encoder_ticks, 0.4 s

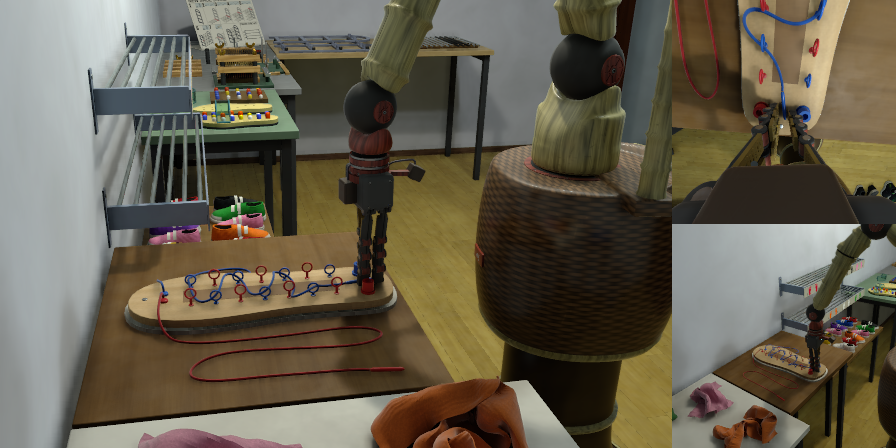R joints -25 10 42 101 0 26 10, 448 199 44, -1 0 -100, 26 -97 0, 16. Torso joints 202. Camera 576 1277 556, -6 -93 -37, -100 7 1
1760,2165,2528,3202,2051,2348,2161,16,202

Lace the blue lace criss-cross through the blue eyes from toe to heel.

1770,2217,2502,3134,2051,2392,2151,16,202
